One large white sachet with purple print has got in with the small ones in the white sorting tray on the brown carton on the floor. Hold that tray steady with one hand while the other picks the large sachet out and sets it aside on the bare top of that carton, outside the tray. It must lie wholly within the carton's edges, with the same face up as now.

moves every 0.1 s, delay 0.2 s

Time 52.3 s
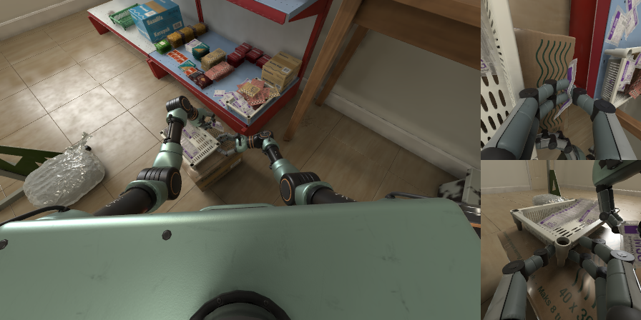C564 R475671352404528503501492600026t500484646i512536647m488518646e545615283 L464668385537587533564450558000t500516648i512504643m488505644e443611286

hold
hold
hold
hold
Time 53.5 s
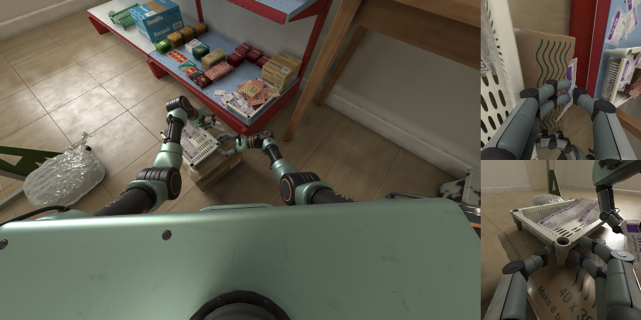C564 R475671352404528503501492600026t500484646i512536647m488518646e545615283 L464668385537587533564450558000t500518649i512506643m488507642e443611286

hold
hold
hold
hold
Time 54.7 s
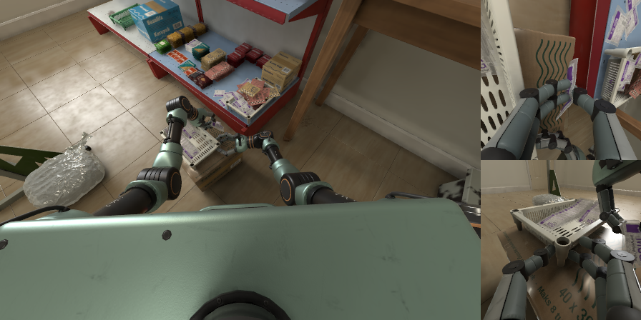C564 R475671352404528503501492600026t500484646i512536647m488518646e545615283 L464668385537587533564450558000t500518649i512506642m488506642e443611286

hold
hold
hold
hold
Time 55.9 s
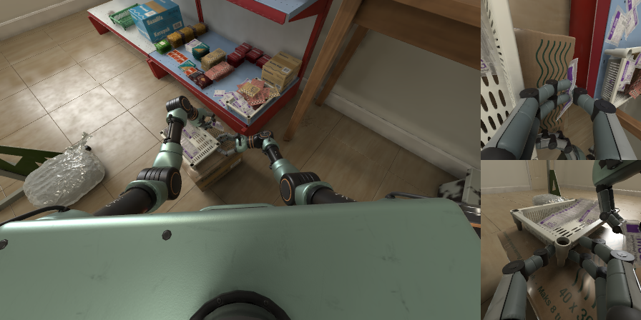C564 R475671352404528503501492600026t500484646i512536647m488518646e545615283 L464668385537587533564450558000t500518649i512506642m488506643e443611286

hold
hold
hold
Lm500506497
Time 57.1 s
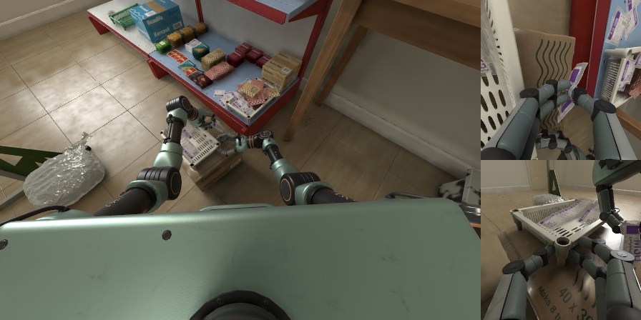C564 R475671352404528503501492600026t500484646i512536647m488518646e545615283 L464668385537587533564450558000t500518649i512506643m488506643e443611286

hold
hold
hold
hold
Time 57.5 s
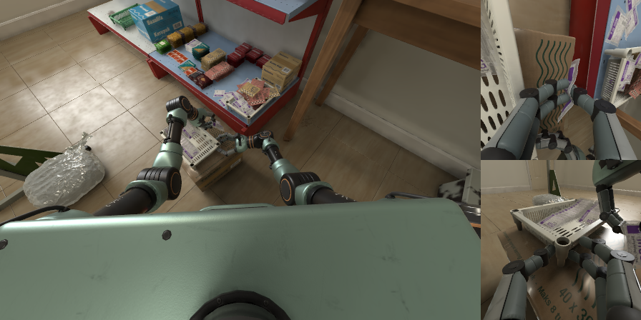C564 R475671352404528503501492600026t500484646i512536647m488518646e545615283 L464668385537587533564450558000t500517648i512504645m488507642e443611286

hold
hold
hold
hold
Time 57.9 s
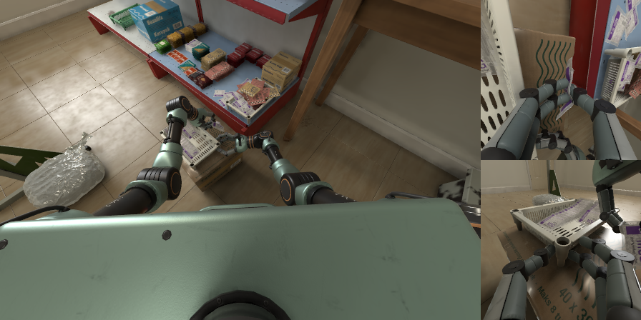C564 R475671352404528503501492600026t500484646i512536647m488518646e545615283 L464668385537587533564450558000t500517648i512504645m488507642e443611286

hold
hold
hold
hold
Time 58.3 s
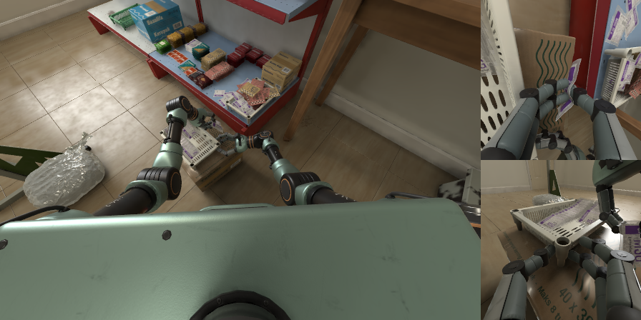C564 R475671352404528503501492600026t500484646i512536647m488518646e545615283 L464668385537587533564450558000t500517648i512504644m488505643e443611286

hold
hold
hold
hold
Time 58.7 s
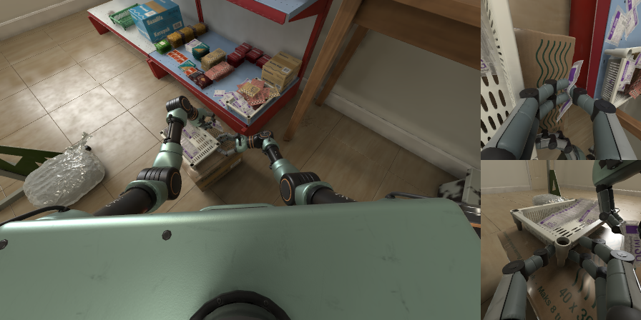C564 R475671352404528503501492600026t500484646i512536647m488518646e545615283 L464668385537587533564450558000t500517648i512504645m488504643e443611286

hold
hold
hold
hold
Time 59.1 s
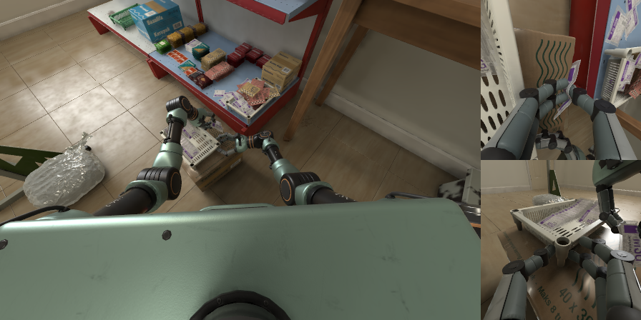C564 R475671352404528503501492600026t500484646i512536647m488518646e545615283 L464668385537587533564450558000t500516648i512503645m488504644e443611286

hold
hold
hold
hold
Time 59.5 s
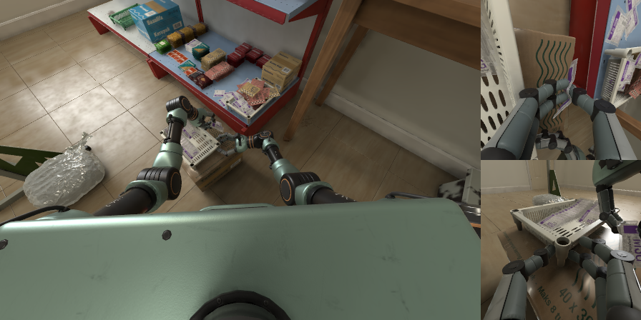C564 R475671352404528503501492600026t500484646i512536647m488518646e545615283 L464668385537587533564450558000t500515648i512502646m488504644e443611286

hold
hold
hold
hold
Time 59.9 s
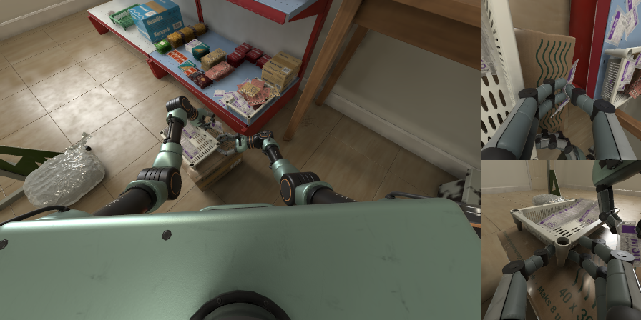C564 R475671352404528503501492600026t500484646i512536647m488518646e545615283 L464668385537587533564450558000t500514647i512500647m488502645e443611286

hold
hold
hold
hold
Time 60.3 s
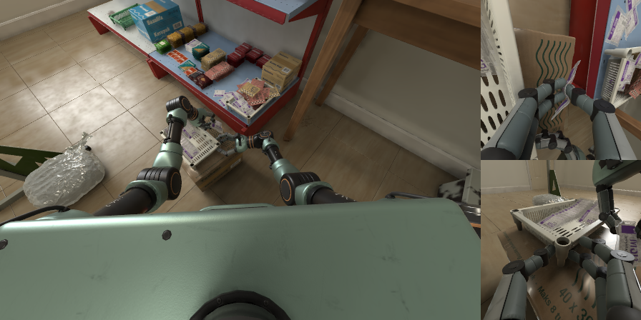C564 R475671352404528503501492600026t500484646i512536647m488518646e545615283 L464668385537587533564450558000t500514647i512500647m488501646e443611286

hold
hold
hold
Li500512494
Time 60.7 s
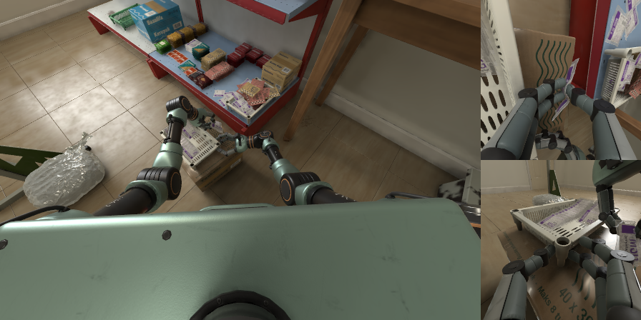C564 R475671352404528503501492600026t500484646i512536647m488518646e545615283 L464668385537587533564450558000t500514647i512500647m488500646e443611286

hold
hold
L499495500502497503500
L497492500504494506500m500511495
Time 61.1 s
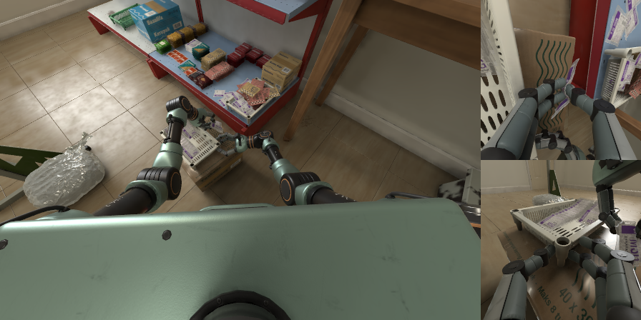C564 R475671352404528503501492600026t500484646i512536647m488518646e545615283 L464668385537587533564450558000t500514647i512500647m488501646e443611286

L497493499505493509500
L496495500505492510500
L497496500504492510500
L497498500504492509500
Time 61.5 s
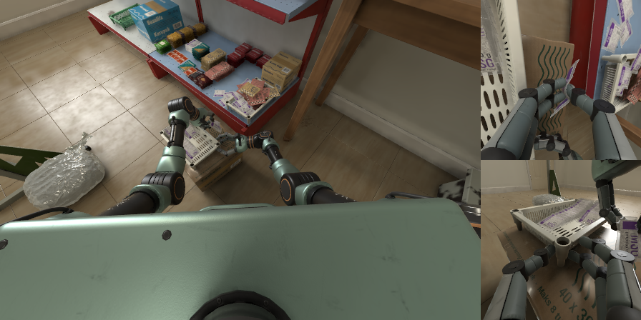C564 R475671352404528503501492600026t500484646i512536647m488518646e545615283 L462666385525588541564453561000t500514647i512500647m488501645e448614281

L498500500503495506500
L499502499502497504500
L499502500
L500502500
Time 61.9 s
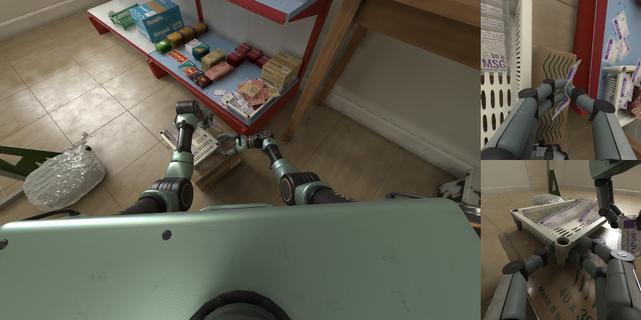C564 R475671352404528503501492600026t500484646i512536647m488518646e545615283 L460666385511588547563457565000t500514647i512500647m488501645e452615278

L499501500500500501500
hold
hold
hold
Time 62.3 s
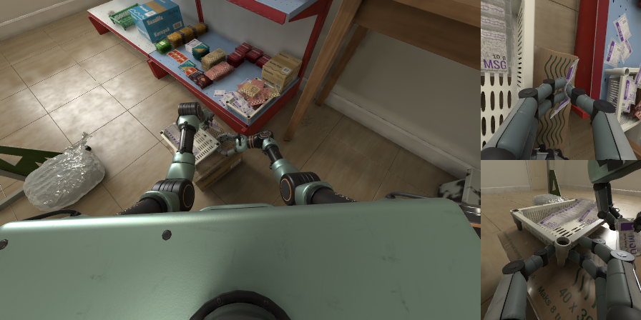C564 R475671352404528503501492600026t500484646i512536647m488518646e545615283 L460667385509588547563458565000t500514647i512500647m488501645e453615278

hold
hold
hold
hold
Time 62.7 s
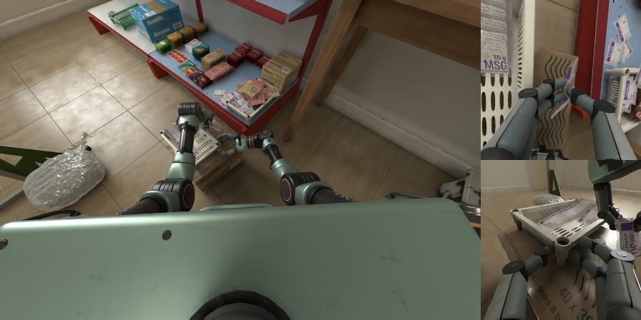C564 R475671352404528503501492600026t500484646i512536647m488518646e545615283 L460667385509588547563458565000t500514647i512500647m488501646e453615278

hold
hold
hold
hold
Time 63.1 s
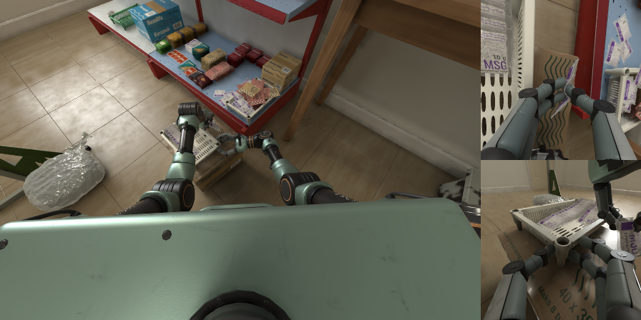C564 R475671352404528503501492600026t500484646i512536647m488518646e545615283 L460667385509588547563458565000t500514647i512500647m488501645e453615278

hold
hold
hold
hold
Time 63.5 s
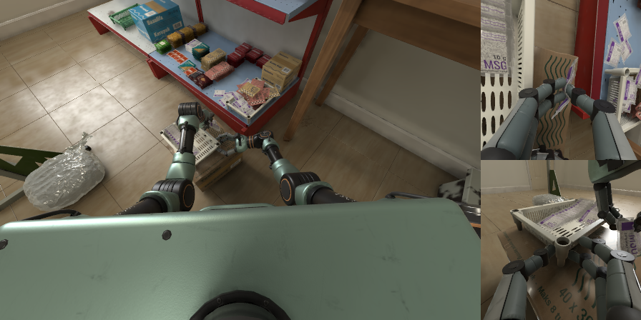C564 R475671352404528503501492600026t500484646i512536647m488518646e545615283 L460667385509588547563458565000t500514647i512500647m488501645e453615278

hold
hold
hold
hold
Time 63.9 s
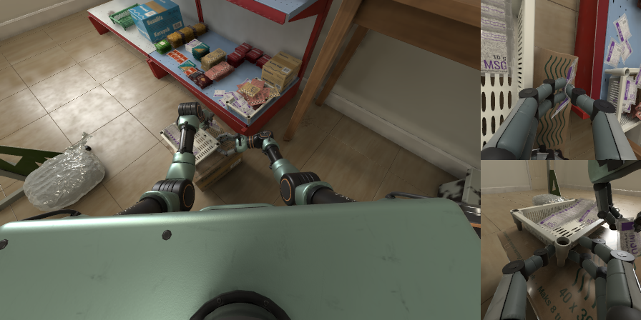C564 R475671352404528503501492600026t500484646i512536647m488518646e545615283 L460667385509588547563458565000t500514647i512500647m488501645e453615278

hold
hold
hold
hold
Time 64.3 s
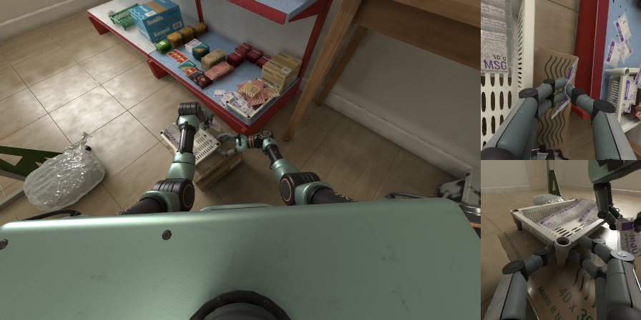C564 R475671352404528503501492600026t500484646i512536647m488518646e545615283 L460667385509588547563458565000t500514647i512500647m488501645e453615278

hold
hold
hold
hold
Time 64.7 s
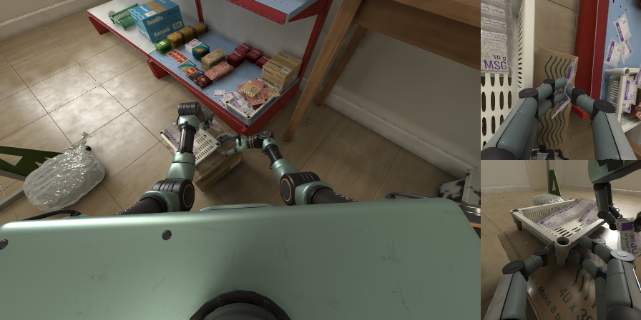C564 R475671352404528503501492600026t500484646i512536647m488518646e545615283 L460667385509588547563458565000t500514647i512500647m488501645e453615278

hold
hold
hold
hold
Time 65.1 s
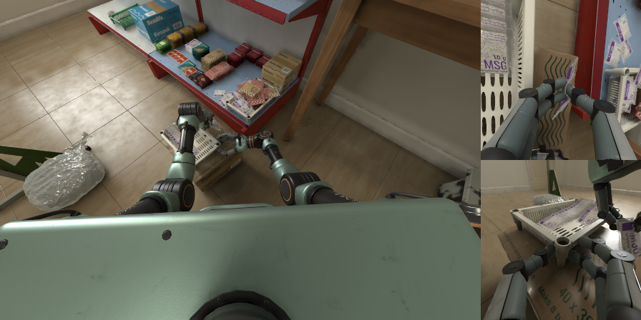C564 R475671352404528503501492600026t500484646i512536647m488518646e545615283 L460667385509588547563458565000t500514647i512500647m488501645e453615278

hold
hold
hold
hold
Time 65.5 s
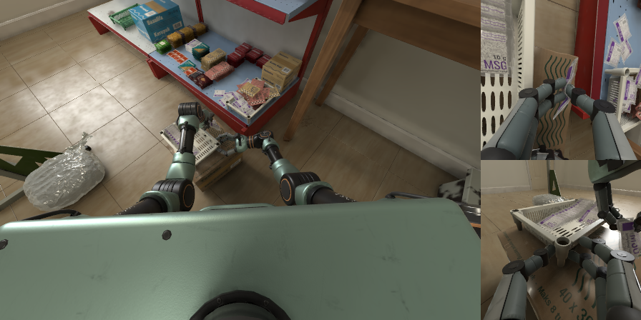C564 R475671352404528503501492600026t500484646i512536647m488518646e545615283 L460667385509588547563458565000t500514647i512500647m488501645e453615278

hold
hold
hold
hold
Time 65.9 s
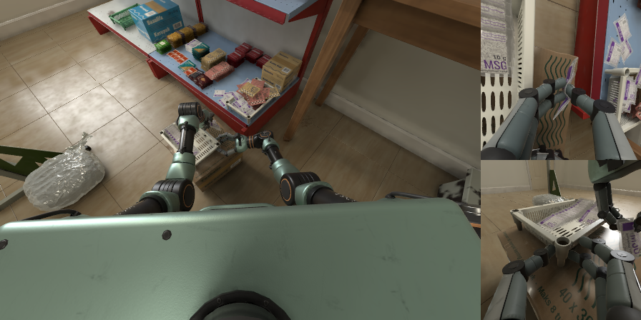C564 R475671352404528503501492600026t500484646i512536647m488518646e545615283 L460667385509588547563458565000t500514647i512500647m488501645e453615278

hold
hold
hold
hold
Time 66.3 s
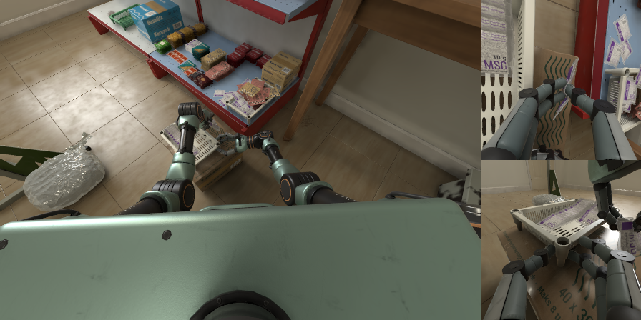C564 R475671352404528503501492600026t500484646i512536647m488518646e545615283 L460667385509588547563458565000t500513647i512499647m488500646e453615278

hold
hold
hold
hold
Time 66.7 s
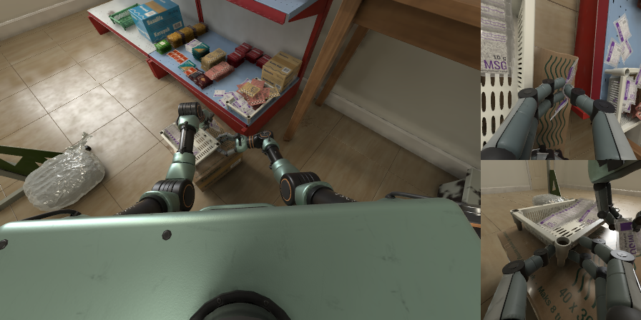C564 R475671352404528503501492600026t500484646i512536647m488518646e545615283 L460667385509588547563458565000t500513646i512499647m488500646e453615278

hold
hold
hold
hold
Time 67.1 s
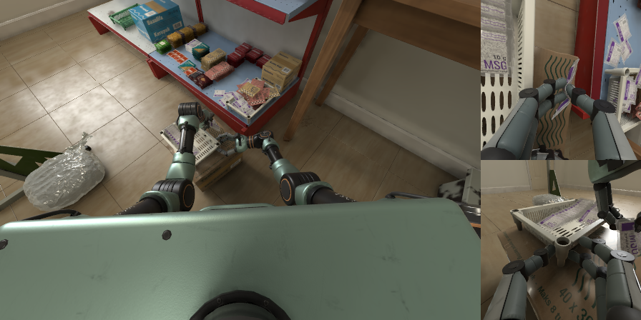C564 R475671352404528503501492600026t500484646i512536647m488518646e545615283 L460667385509588547563458565000t500514647i512501647m488502644e453615278

hold
hold
hold
hold
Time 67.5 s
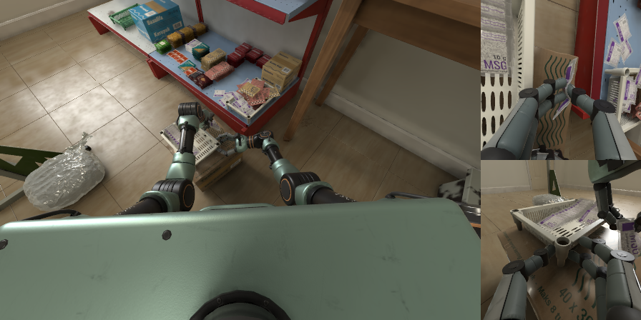C564 R475671352404528503501492600026t500484646i512536647m488518646e545615283 L460667385509588547563458565000t500514647i512501647m488502644e453615278

L500498500498496498500
L499497501497492497500
L498496501496489497500
L499498501495488496500
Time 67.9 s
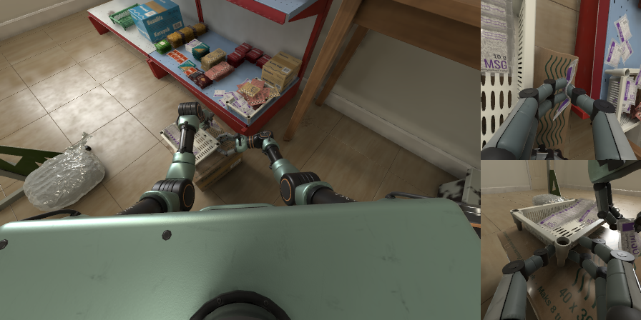C564 R475671352404528503501492600026t500484646i512536647m488518646e545615283 L460667385509588546560458568000t500514647i512501647m488502645e453615279

L499499501495488495500
L498500501496489496500
L499501501497492497500
L499500501498496498500
